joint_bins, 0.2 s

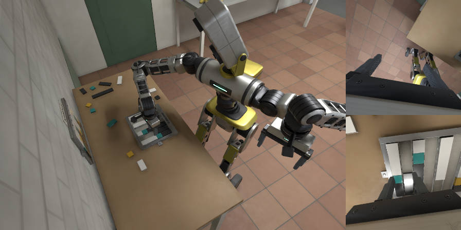R joints 67 58 -74 121 78 -92 72, 369 -223 62, 0 0 -100, -19 -98 0, 46. L joints 170 67 -132 107 -54 115 -143, 301 349 377, 0 0 -100, 0 -100 0, 110. Torso joints 413. Base. Camera 757 368 975, -44 -48 -75, -69 72 -5

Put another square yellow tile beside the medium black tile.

135 108 129 84 129 126 79 106 128 128 128 128 128 128 128 255 128 128 128 128
